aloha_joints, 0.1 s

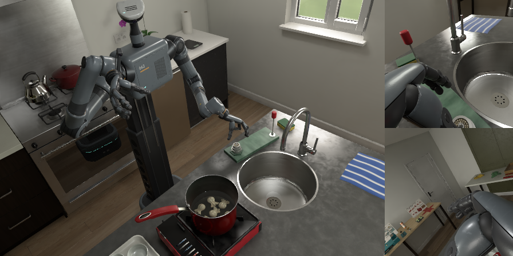R joints 14 68 40 127 -136 91 -74, 511 -383 1584, 89 25 -37, 29 -96 5, 96, tips 17 -13 122, 29 106 123, 6 107 125, -18 107 121. L joints 1 23 -36 106 -18 -75 108, 534 173 1040, 32 -28 -91, -58 -82 5, 87, tips 17 7 123, 28 -98 125, 6 -97 125, -13 -40 66. Torso joints 921. Base. Camera 1239 -838 2100, -57 54 -62, 75 66 -11
[0.018, 0.405, -0.633, 1.843, -0.323, -1.302, 1.881, 0.91, 0.017, 0.007, 0.123, 0.028, -0.098, 0.125, 0.006, -0.097, 0.125, -0.013, -0.040, 0.066, 0.241, 1.181, 0.701, 2.218, -2.369, 1.583, -1.295, 1.00, 0.017, -0.013, 0.122, 0.029, 0.106, 0.123, 0.006, 0.107, 0.125, -0.018, 0.107, 0.121, 0.921, 0.000, 0.000, 0.000]

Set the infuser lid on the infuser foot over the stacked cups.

[0.056, 0.496, -0.570, 1.896, -0.187, -1.316, 1.704, 0.72, 0.017, -0.003, 0.124, 0.027, -0.088, 0.124, 0.006, -0.086, 0.124, -0.013, -0.040, 0.066, 0.243, 1.183, 0.699, 2.218, -2.369, 1.584, -1.293, 1.00, 0.017, -0.013, 0.122, 0.029, 0.106, 0.124, 0.006, 0.107, 0.125, -0.018, 0.107, 0.121, 0.921, 0.000, 0.000, 0.000]
